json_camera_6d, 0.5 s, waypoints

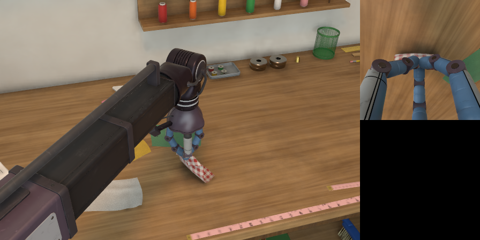R 13 83 1050, 0 80 60, -13 -60 79, 1, tips 0 -9 144, 6 3 142, -8 3 142. Camera 1580, 0 -80 -60
{"arm": {"position": [0.013, 0.083, 1.050], "rotation": [-0.992, 0.078, -0.101, -0.127, -0.598, 0.792], "gripper": 0.001, "thumb": [0.000, -0.009, 0.144], "index": [0.006, 0.003, 0.142], "middle": [-0.008, 0.003, 0.142]}}

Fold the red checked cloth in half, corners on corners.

{"arm": {"position": [0.013, 0.071, 1.041], "rotation": [-0.947, 0.302, 0.105, -0.147, -0.703, 0.696], "gripper": 0.024, "thumb": [0.000, 0.015, 0.127], "index": [-0.021, -0.012, 0.119], "middle": [0.020, -0.012, 0.118]}}
